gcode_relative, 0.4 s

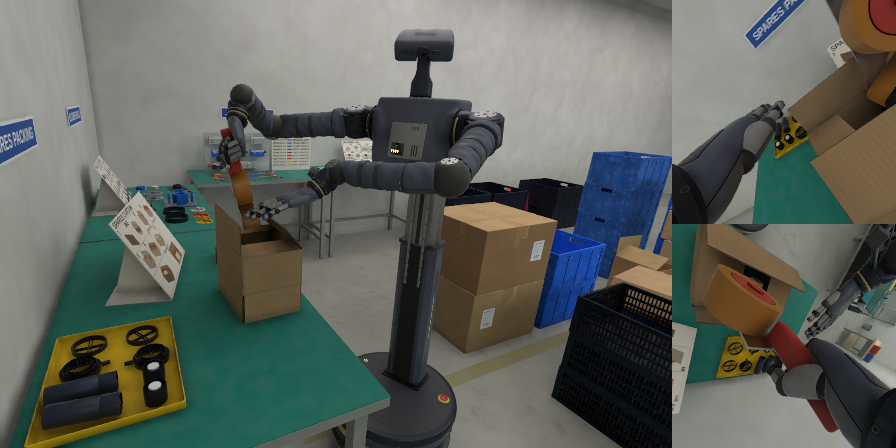R 601 -359 455, 80 -26 -55, -17 78 -61, 0, tips 41 63 102, 20 38 75, 5 40 73, -10 38 59, -22 38 54. L 557 -140 291, 26 -14 -96, -86 41 -30, 29, tips 55 -104 74, 26 -143 97, 4 -153 102, -17 -145 97, -40 -123 85. Base. Camera 1267 557 625, -77 -56 -30, -59 80 5

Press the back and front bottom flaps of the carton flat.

T1 G91 G1 X-57.5 Y-46.6 Z-3.0 A-9.6 B-3.6 C9.3 S0.0
T2 G91 G1 X-2.5 Y-58.4 Z-18.5 A-1.3 B-3.5 C-2.5 S29.0
